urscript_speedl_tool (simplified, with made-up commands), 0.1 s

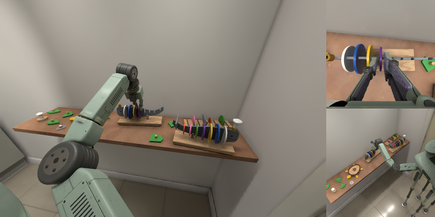R -149 298 599, 2 89 45, 100 0 -6, 16. Base. Head 30 28. Camera 427, 0 46 89, 100 0 0

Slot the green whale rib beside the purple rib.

speedl(in_tool([0.036, 0.076, -0.081, 0.00, 0.00, 0.00]), a=5)
rq_move(221)
set_base([0.000, 0.000, 0.00])
set_head([0.00, 0.00])
